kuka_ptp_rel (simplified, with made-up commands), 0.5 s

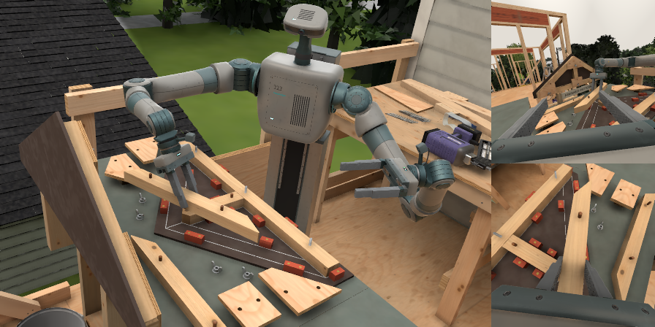R joints 85 39 -79 91 -80 74 -31, 681 -127 109, 7 45 -89, 99 -15 0, 50. L joints 29 44 15 106 -71 75 -33, 607 338 298, 49 -86 -9, -87 -50 1, 128. Torso joints 676. Base. Camera 1814 462 977, -82 -30 -49, -39 92 9

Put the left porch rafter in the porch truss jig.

R: PTP_REL {A1 1.21, A2 -13.75, A3 -1.17, A4 -7.57, A5 -0.12, A6 0.07, A7 -0.83}
R: GRIP(39.6)
L: PTP_REL {A1 0.44, A2 0.20, A3 -0.14, A4 0.00, A5 0.06, A6 0.00, A7 0.39}
SET_torso({t1 -3.7})
